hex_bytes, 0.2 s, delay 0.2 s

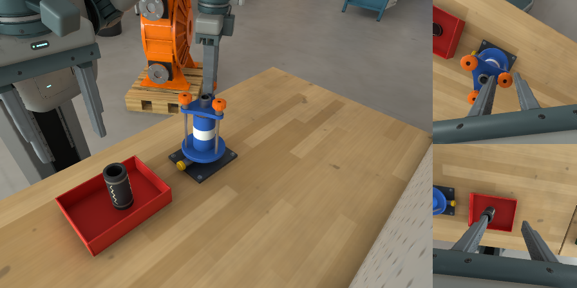R -204 276 310, 0 100 0, -70 0 -71, 74. L 1 328 597, 0 100 0, 16 0 99, 39. Camera 541, 3 66 75, 100 -5 0

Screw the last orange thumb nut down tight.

8008018008008008006C9807800802800804278B14
